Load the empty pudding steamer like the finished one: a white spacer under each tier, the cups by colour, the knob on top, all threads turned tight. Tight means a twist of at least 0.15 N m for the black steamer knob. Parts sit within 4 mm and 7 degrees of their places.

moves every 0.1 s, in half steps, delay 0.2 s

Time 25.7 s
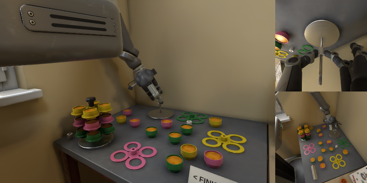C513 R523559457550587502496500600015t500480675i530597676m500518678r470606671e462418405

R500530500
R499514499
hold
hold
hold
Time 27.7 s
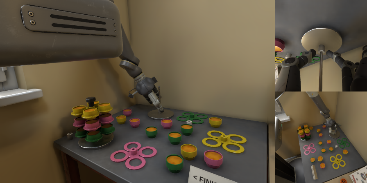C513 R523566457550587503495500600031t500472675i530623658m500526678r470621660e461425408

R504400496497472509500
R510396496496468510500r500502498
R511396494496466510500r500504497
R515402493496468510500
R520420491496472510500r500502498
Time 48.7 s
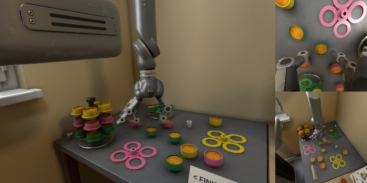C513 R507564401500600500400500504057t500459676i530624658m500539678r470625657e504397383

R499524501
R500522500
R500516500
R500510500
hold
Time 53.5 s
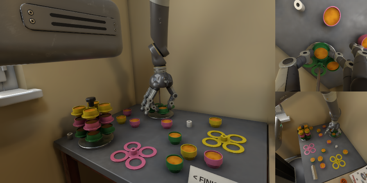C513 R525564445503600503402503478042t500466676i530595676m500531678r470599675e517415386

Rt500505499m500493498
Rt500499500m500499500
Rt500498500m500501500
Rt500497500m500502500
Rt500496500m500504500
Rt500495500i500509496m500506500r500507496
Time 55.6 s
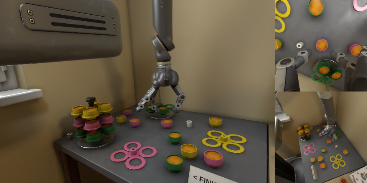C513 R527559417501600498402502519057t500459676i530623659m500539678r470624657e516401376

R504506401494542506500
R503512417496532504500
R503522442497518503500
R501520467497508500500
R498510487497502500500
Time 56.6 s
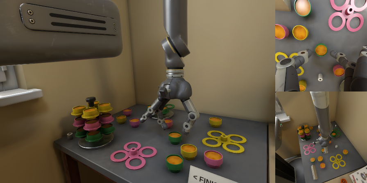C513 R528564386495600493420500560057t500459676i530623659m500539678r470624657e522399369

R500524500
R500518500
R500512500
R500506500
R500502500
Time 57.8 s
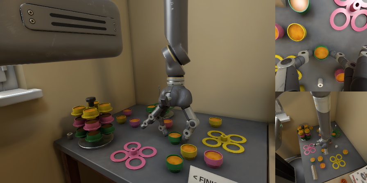C513 R528571386495600493420500560051t500462676i530622660m500536678r470624657e524405373

Rt500501500m500499500
Rt500503499i500502498m500494498r500499501
Rt500506498i500499501m500489497r500496504
Rt500509498i500494504m500485496r500491507
Ri500492506r500491507
R501490501t500510498i500492506m500485496r500492506
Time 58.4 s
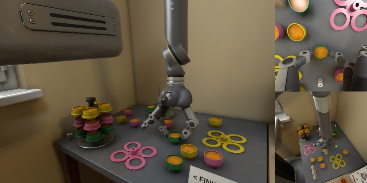C513 R528571386495600493420500560044t500465676i530620661m500532678r470623658e524405373

R503470506i500492505r500492506
R516456521i500492505r500492505
R533450543500504500500i500492505r500492505
R543444562499508501500i500492505r500492505
R539436569499510501500i500492504r500492505
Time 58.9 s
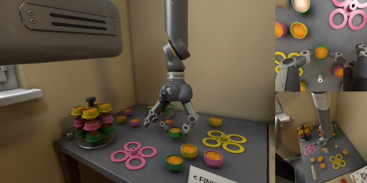C513 R529565388495600493420500560043t500466676i530608669m500532678r470610669e523401369

R526424568500510500500
R512412559500510500500
R504408557500510500500i500496502r500499500e466458489
R501412559500510500500e463464495
R495424574500510500500
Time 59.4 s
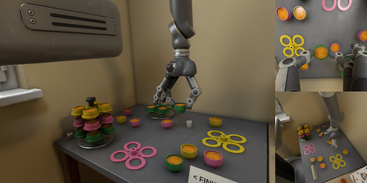C513 R538543407494600493427500568043t500466676i530598675m500532678r470600675e518390363

R496442588500512500500r500497501
R496466599500512500500
R496490605500512500500
R494514606500510500500r500497501
R494532603501510501500
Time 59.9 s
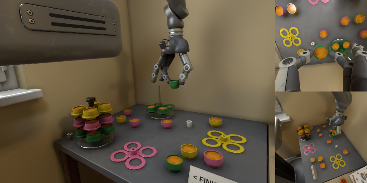C513 R537527430494600494434500575043t500466676i530595676m500532678r470597675e513391370

R496552591501510501500
R497572575501510499500
R497586555501510499500
R499592535501508499500
R502584518504506499500
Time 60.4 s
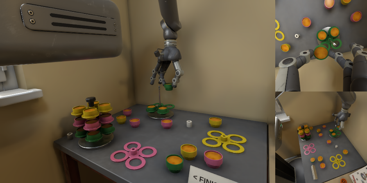C513 R536538454492600494442500581043t500466676i530595676m500532678r470594676e513408385

R502566507
R503540500
R501516499501500499500
hold
hold
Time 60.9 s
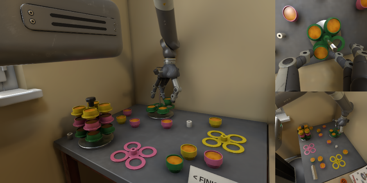C513 R535557459492600495445500584043t500466676i530595677m500532678r470594676e514424392

hold
hold
R501504499
R501510499
R501514499
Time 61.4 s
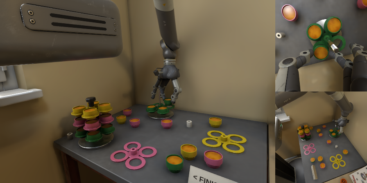C513 R536558459493600496446500584043t500466676i530595677m500532678r470594676e514425392

R500516500
R500518500
R500516500
R500512500
R500508500
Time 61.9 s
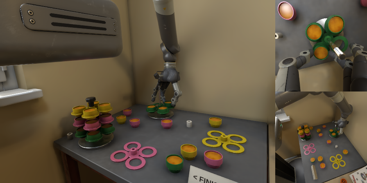C513 R536562459493600495446500584043t500466676i530595677m500532678r470594676e515427393

R500506500
R500504500
hold
hold
Rt500505499m500493499
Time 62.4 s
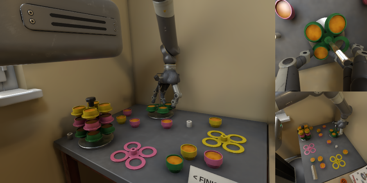C513 R536564459493600496446500584043t500466676i530595677m500532678r470594676e515429393

Rt500499500m500499500
Rt500498500m500501500
Rt500497500m500503500
Rt500497500m500504500
Rt500495500i500509496m500505500r500509496
Rt500496500i500517491r500519490
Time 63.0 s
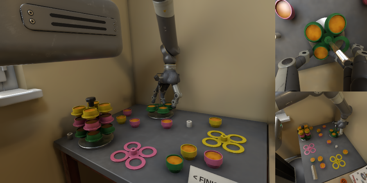C513 R536564459493600496446500584048t500463676i530595677m500534678r470594676e515429393

Ri500517490r500520489
Ri500514491r500516489
Ri500511492m500501500r500511491
R500490500i500510491r500505496
R500472500i500507494r500506495
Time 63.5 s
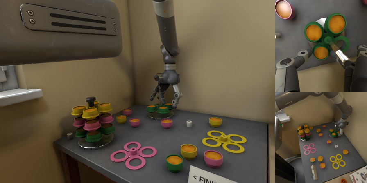C513 R536564459493600496446500584056t500459676i530616664m500538678r470616665e515429393

R500446497499496501500i500505496
R500422494499490501500r500505496
R498406487499486501500i500504496r500505496
R497398480499484501500r500505496
R494404466499482501500
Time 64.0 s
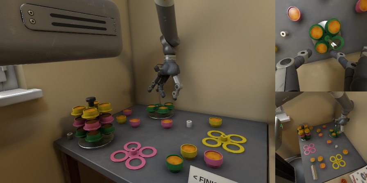C513 R536550458493600495441500581056t500459676i530623659m500539678r470621660e514421391

R492418448497482503500r500502498
R489444428497480503500
R487474410496480501500
R486494400496480501500
R484500396497478503500
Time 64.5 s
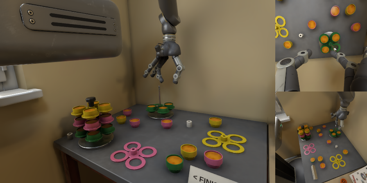C513 R533529444493599493428499569056t500459676i530624657m500539678r470625657e513399379

R484500393497476503500
R484500393496478501500
R483500394496478501500
R483500394497478503500
R486502394497478503500
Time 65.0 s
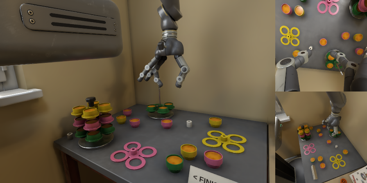C513 R529529415494599490415500552056t500459676i530624657m500539678r470625657e512386364

R486508394497478500500
R484518396497476500500
R484526398496478501500
R486538403496478501500
R486550408497480500500
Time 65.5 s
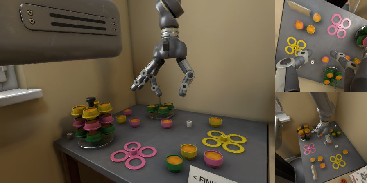C513 R525532385495599487405500532056t500459676i530624657m500539678r470625657e510377352

R486562414497480500500
R486572422497480500500
R491576432497482500500
R491578438497484500500
R491570449499488499500
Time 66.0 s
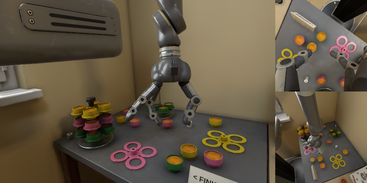C513 R521551359498599484401499511056t500459676i530624657m500539678r470625657e516385359

R494556463499492499500
R498536479499496499500
hold
hold
hold
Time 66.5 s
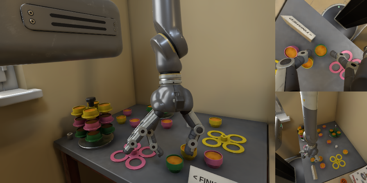C513 R519564351499598482400499504056t500459676i530624657m500539678r470625657e515398375

hold
R499512501
R499522501501500499500
R500524500
R500524500
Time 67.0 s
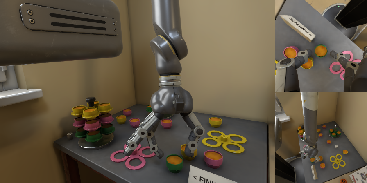C513 R519566351499598483400500504056t500459676i530624657m500539678r470625657e514399377

R500520500
R500514500
hold
hold
hold
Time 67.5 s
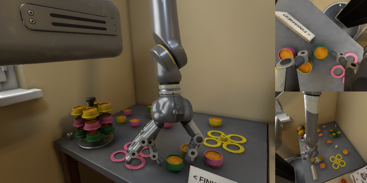C513 R519571351499599483400500504056t500459676i530624657m500539678r470625657e512406384

Rt500505500m500495500
hold
Rm500495500
Rt500505500m500495500
Rt500505500m500495500
Rt500501500m500499500
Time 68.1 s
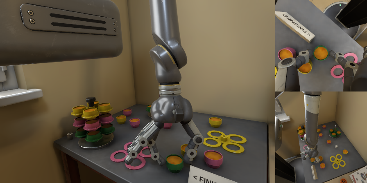C513 R519571351500599483400500504048t500463676i530624657m500534678r470625657e512406384

Rt500503499i500498502m500495498r500498502
Rt500506498i500494505m500489497r500493506
Rt500509498i500493506m500485496
Ri500492506r500493506
R500490503t500510498i500492506m500485497r500492506
R497472506i500492506r500492506
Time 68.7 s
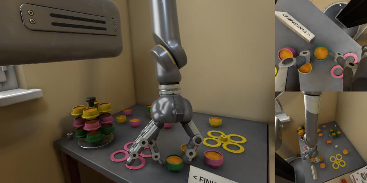C513 R519571351500599483400500504043t500465675i530620661m500531678r470620661e512406384

R492450511500498500500i500492505r500492506
R488430521i500492505m500485496r500492505
R482418530500498500500i500492505r500494504
R478410537500496500500i500492505r500498501e485410407
R477408541499496501500i500492504r500497502e479418407
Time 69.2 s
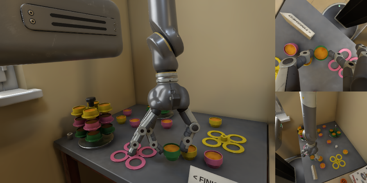C513 R518560354500599483400500503042t500466676i530608669m500531678r470609670e511394375

R474408544499496501500i500493503e472428411
R474410547e464440420
R475412548499498501500i500496502r500499500e455448431
R475416554499496501500
R475420563500496503500
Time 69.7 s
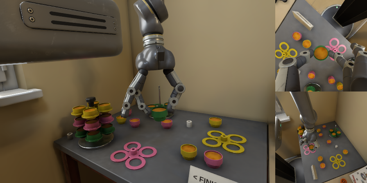C513 R511533367501598483400501499042t500466676i530597675m500531678r470603673e499369348

R477424570500496503500r500497501
R480432578501496501500r500496502
R483444587501496501500r500495502
R487454594499496501500r500495502
R492466601499496501500
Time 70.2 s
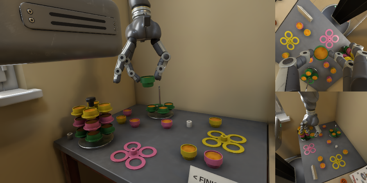C513 R505513383502599483400501495042t500466676i530594676m500531678r470601674e490363341

R496478605500496500500r500497501
R497490603501496501500
R501496605501494501500
R507500605
R510500605501496499500
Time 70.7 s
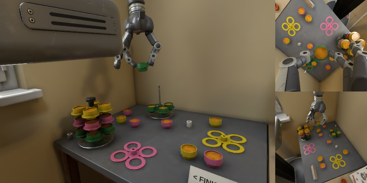C513 R503505410502598482400500491042t500466676i530594676m500531678r470595676e493368352

R514500603501494499500
R520500600
R528500600503496500500
R537500597503494500500
R542510589
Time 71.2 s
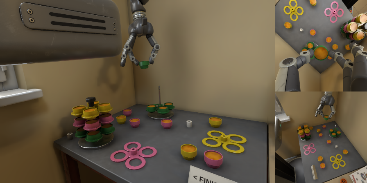C513 R506505439502598482401500487042t500466676i530594676m500531678r470595676e499381370

R544526579501496499500
R539550563501496499500
R529576548501496499500
R523594534501496499500
R516600524503494500500
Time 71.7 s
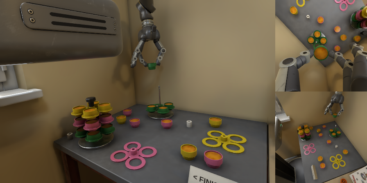C513 R517511462503598482401500483042t500466676i530594676m500531678r470595676e503400386

R512602514
R509604508501496499500
R504602507501496499500
R501596504503496500500
R501580501
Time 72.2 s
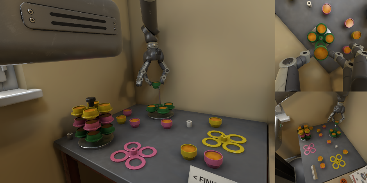C513 R521538468504598482402500479042t500466676i530594676m500531678r470595676e505421396

R501560499
R500536500
R500514500
hold
hold
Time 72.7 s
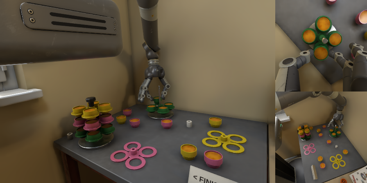C513 R521558469504598483403500478042t500466676i530594676m500531678r470595676e506435400

hold
R499504499
R500510497
R500514497
R501514499
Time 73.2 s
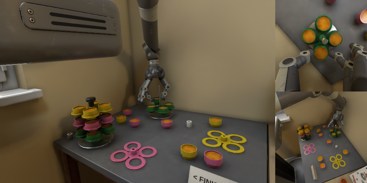C513 R521558469504598483403500478042t500466676i530594676m500531678r470595676e506435400

R500516500
R500516500
R500512500
R500506500
R499504499
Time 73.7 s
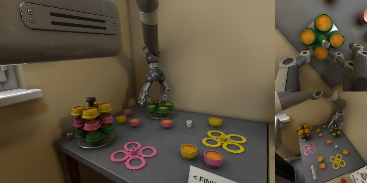C513 R521563469504598483403500478042t500466676i530594676m500531678r470595676e506438400

R500504500
hold
hold
hold
Rt500505499m500492498
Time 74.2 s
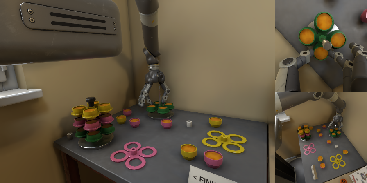C513 R521564469504598483403500478042t500466676i530594676m500531678r470595676e506439401

Rt500501500m500499500
Rt500498500m500501500
Rt500497500m500503500
Rt500496500m500503500
Rt500494500i500509496m500506500r500509496
Rt500496500i500519490r500519490
Ri500523486r500520489
Ri500519487r500516489
Rr500511491
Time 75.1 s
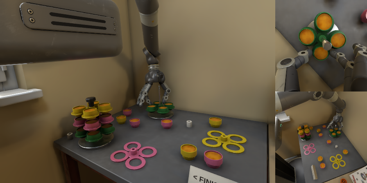C513 R521564469504598483403500478056t500460676i530607670m500538678r470607670e506439401

R500490497i500507494r500505496
R500472497r500510491
R503446497503510500500i500503497r500509492
R507422490503528500500r500505496
R512410479504542501500i500504496r500505496
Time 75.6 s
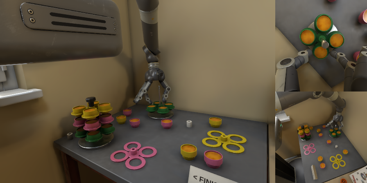C513 R521560469504599483402500479057t500459676i530622660m500539678r470620661e506436400

R518408467507552501500r500503497
R526414453506556500500r500501499
R532428442506556500500r500501499
R537446433506556500500i500503497r500503497e526426436
R541464426506556500500r500503497
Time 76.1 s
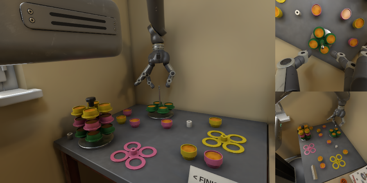C513 R526536460498599489403501523057t500459676i530622660m500539678r470623659e510413390

R543480424506556497500i500505496
R541492423504556496500
R541506423504556496500i500503497
R543522424504556496500
R539538429504556496500
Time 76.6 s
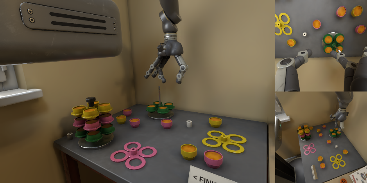C513 R537529440497600497429500570057t500459676i530625657m500539678r470623659e515395373

R533554437503556494500
R526570447501554493500
R522582457501554493500
R519590466501554493500
R514594474501550493500
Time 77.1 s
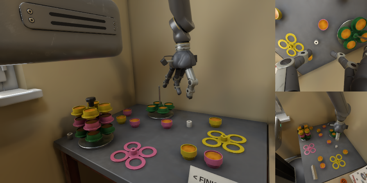C513 R547544422502600501476500597057t500459676i530625657m500539678r470623659e517394370

R507584484500538494500
R501566493499522496500
R501540499500510497500
R501516499
hold
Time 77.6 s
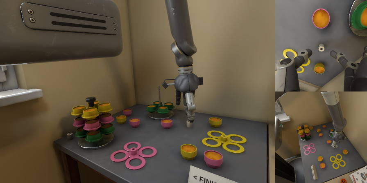C513 R550566417506600499512500599057t500459676i530625657m500539678r470623659e518408381

hold
hold
hold
R500510503t500504500m500495500r500502498
R499522504t500512500m500488500
R500526503t500501500m500498500
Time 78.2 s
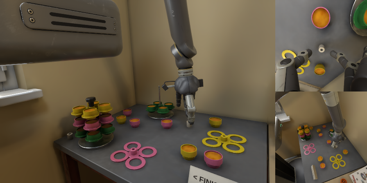C513 R550567417507600499512500599057t500459676i530625657m500539678r470623659e518410382

R501524501t500504499i500498502m500494498r500501499
R500518500t500503500i500500501m500496500r500503497
R499514499500502500500m500495500
Rt500504501m500496501
Rt500501500m500499500
